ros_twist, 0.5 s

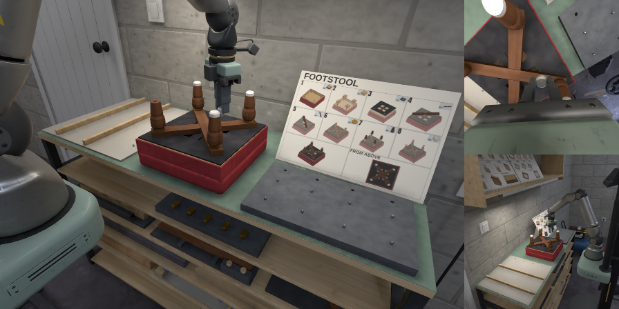R 496 -143 206, 1 0 -100, -49 -87 0, 24. Base. Camera -91 -503 457, 75 42 -51, 50 -87 2

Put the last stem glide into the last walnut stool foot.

twist: {linear: {x: -0.079, y: 0.219, z: 0.059}, angular: {x: 0.00, y: 0.00, z: 0.00}}
gripper: {position: 0.000}
cmd_vel: {linear: {x: 0.000, y: 0.000}, angular: {z: 0.000}}
